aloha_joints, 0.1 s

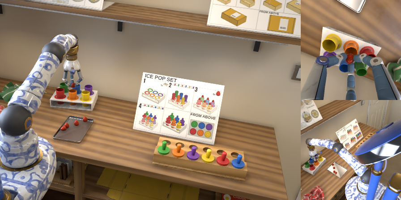R joints 2 58 22 49 -19 75 -75, 680 78 140, 1 1 -100, 0 100 1, 18, tips 0 -20 145, 11 9 144, -14 9 145. Torso joints 582. Base. Camera -800 -649 957, 86 17 -48, 23 -97 8
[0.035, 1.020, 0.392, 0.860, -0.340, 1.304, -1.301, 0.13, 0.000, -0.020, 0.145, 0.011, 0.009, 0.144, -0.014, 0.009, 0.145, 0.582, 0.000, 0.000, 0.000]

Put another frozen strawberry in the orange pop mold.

[0.037, 1.017, 0.392, 0.871, -0.341, 1.293, -1.299, 0.02, 0.000, -0.018, 0.144, 0.009, 0.008, 0.143, -0.011, 0.007, 0.143, 0.582, 0.000, 0.000, 0.000]
